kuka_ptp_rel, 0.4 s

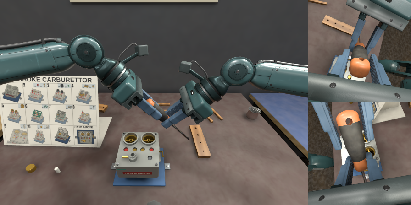R joints 99 49 -95 114 121 -49 -34, 408 -36 237, -1 72 -70, 100 0 -2, 26. L joints 101 40 -89 110 117 -55 -13, 408 -4 272, -2 -67 -74, -98 -13 14, 40. Torso joints 376. Base. Head 0 37. Camera 116 0 518, 80 0 -60, 0 -100 0

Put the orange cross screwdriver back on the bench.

R: PTP_REL {A1 0.03, A2 -0.02, A3 -0.02, A4 0.02, A5 -0.02, A6 0.02, A7 0.05}
R: GRIP(0.1)
L: PTP_REL {A1 0.58, A2 1.40, A3 1.16, A4 0.01, A5 1.39, A6 -1.75, A7 -0.75}
L: GRIP(42.7)
